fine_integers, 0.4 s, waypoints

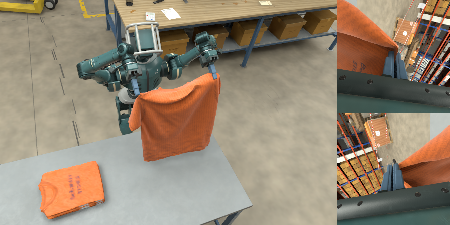R 521 -183 1533, 86 0 -51, -51 1 -86, 2. L 523 215 1533, 87 -1 -50, 50 0 87, 3. Base. Camera 1332 -424 2407, -58 30 -76, 36 93 9
52085,-18268,153287,-15780,15969,-9062,161,52289,21521,153282,15862,15775,9115,269,0,0,0

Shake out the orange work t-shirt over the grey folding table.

52067,-18254,153323,-15714,15891,-9061,40,52269,21519,153307,15860,15762,9129,26,-71,-4,-3
